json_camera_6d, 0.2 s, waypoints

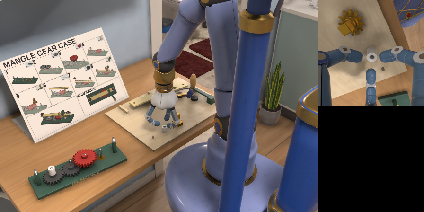R 20 65 1302, 2 82 57, -31 54 -78, 31, tips 0 -24 132, 21 12 132, -21 12 133. Base. Camera 843, -1 -82 -58
{"arm": {"position": [0.020, 0.065, 1.302], "rotation": [0.950, 0.165, -0.267, -0.313, 0.544, -0.779], "gripper": 0.031, "thumb": [0.000, -0.024, 0.132], "index": [0.021, 0.012, 0.132], "middle": [-0.021, 0.012, 0.133]}, "base": [0.000, 0.000, 0.000]}

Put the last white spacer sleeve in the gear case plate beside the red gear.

{"arm": {"position": [0.019, 0.081, 1.312], "rotation": [0.950, 0.167, -0.265, -0.313, 0.546, -0.777], "gripper": 0.020, "thumb": [0.000, -0.015, 0.132], "index": [0.014, 0.008, 0.132], "middle": [-0.014, 0.008, 0.133]}, "base": [0.000, 0.000, 0.000]}
